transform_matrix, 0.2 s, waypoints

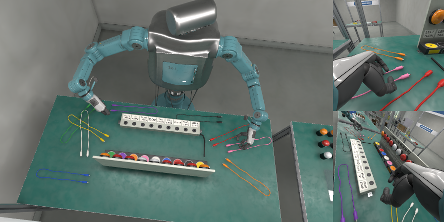R 372 -397 194, -17 20 -97, 76 64 0, 9, tips 17 30 106, 18 64 108, 6 44 74. L 440 420 36, 18 -58 -80, -95 -30 0, 9, tips 17 -30 106, 18 -65 107, 6 -43 74. Base. Camera 844 -34 1293, -42 -1 -91, -10 99 3
right matrix: -0.623 0.764 -0.167 0.372 0.738 0.645 0.198 -0.397 0.259 0.000 -0.966 0.194; gripper: 0.009; thumb: 0.017 0.030 0.106; index: 0.018 0.064 0.108; middle: 0.006 0.044 0.074
left matrix: 0.239 -0.955 0.176 0.440 -0.761 -0.297 -0.577 0.420 0.603 0.004 -0.797 0.036; gripper: 0.009; thumb: 0.017 -0.030 0.106; index: 0.018 -0.065 0.107; middle: 0.006 -0.043 0.074
base: 0.000 0.000 0.000

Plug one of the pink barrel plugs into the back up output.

right matrix: -0.623 0.764 -0.167 0.373 0.738 0.645 0.198 -0.397 0.259 0.000 -0.966 0.194; thumb: 0.017 0.029 0.106; middle: 0.006 0.043 0.074
left matrix: 0.242 -0.954 0.178 0.440 -0.759 -0.300 -0.577 0.420 0.604 0.005 -0.797 0.036; thumb: 0.018 -0.030 0.106; index: 0.018 -0.065 0.108; middle: 0.006 -0.043 0.075
